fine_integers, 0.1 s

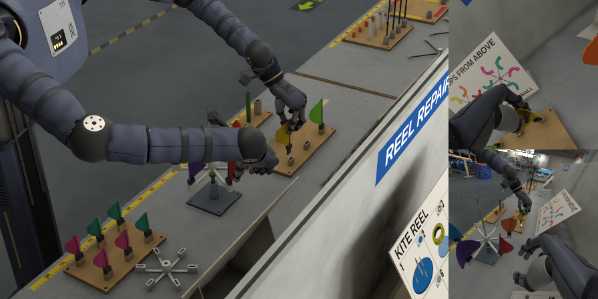R 574 -45 209, -40 15 -90, 34 94 0, 33, tips 15 23 124, 24 70 125, 6 70 125, -10 40 66, -21 39 59. L 601 290 132, 0 0 -100, -97 26 0, 0, tips 15 -41 124, 24 -51 125, 6 -51 125, -9 -40 58, -21 -40 52. Base. Camera 983 -1290 1139, -29 78 -55, 95 31 -5
57388,-4498,20926,-4668,-26639,-1049,3271,1516,2269,12411,2382,7044,12514,602,7034,12486,-966,4042,6560,-2125,3918,5912,60085,29010,13210,-19156,24872,-42,0,1518,-4104,12371,2416,-5079,12530,623,-5148,12483,-941,-4042,5802,-2117,-4030,5209,0,0,0

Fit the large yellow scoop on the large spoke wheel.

57375,-4491,20930,-4667,-26642,-1049,3307,1526,2239,12417,2381,7062,12518,600,7051,12492,-969,4051,6550,-2108,3916,5901,59031,28190,16984,-19165,24895,-99,0,1711,-5618,11772,2156,-4314,12231,559,-4522,12164,-945,-4088,5755,-2095,-4064,5163,0,0,-2
